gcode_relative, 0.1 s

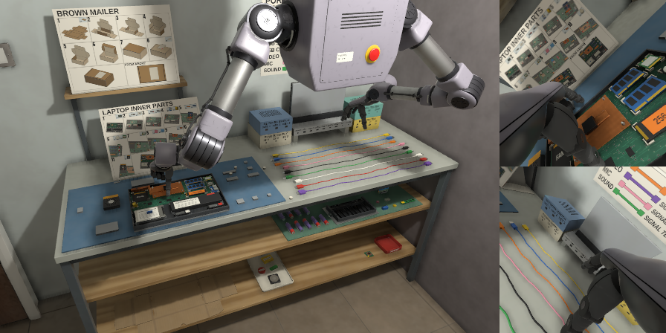R 320 -370 173, 0 0 -100, 97 25 0, 96, tips 15 -12 123, 26 105 124, 5 106 125, -16 106 122, -40 102 103. L 312 489 53, 2 11 -99, -100 6 -2, 71, tips 15 12 123, 26 -104 125, 5 -44 75, -11 -40 66, -27 -37 59. Base. Camera -853 611 814, 79 -32 -52, -37 -93 0

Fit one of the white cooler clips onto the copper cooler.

T2 G91 G1 X0.0 Y0.0 Z0.0 A0.0 B0.0 C0.0 S71.1
M100 (base) 0.0 -4.5 0.0
